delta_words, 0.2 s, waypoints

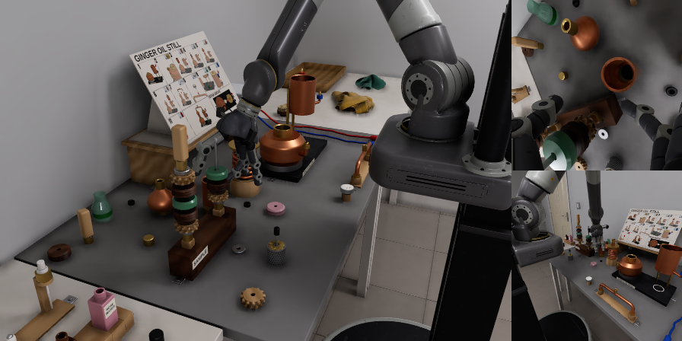R -104 549 1095, -45 88 -17, 70 46 54, 87, tips 0 -63 176, 30 124 158, 0 47 177, -30 125 157. Base. Camera 1477, 0 44 90, 100 0 0

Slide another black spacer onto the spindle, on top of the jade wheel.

R right 14 up 12 away 6 tipaway 6 cw 8 tipleft 1 close 33t500515499i500501499m500481483r500500501 B500500500
